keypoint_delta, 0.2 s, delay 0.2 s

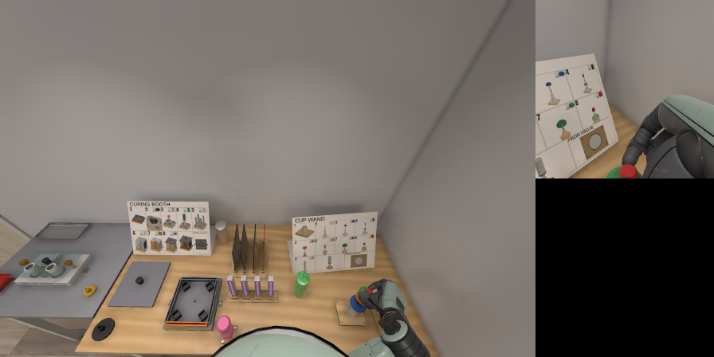R 355 743 260, -20 88 42, 86 -5 51, 6, tips 22 38 128, 24 72 130, 8 54 76, -13 51 68. Head 9 40. Camera 978, 0 64 77, 100 0 0

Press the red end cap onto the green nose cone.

R500502500497500498505500503t500499500i500501500m500500500r500499501
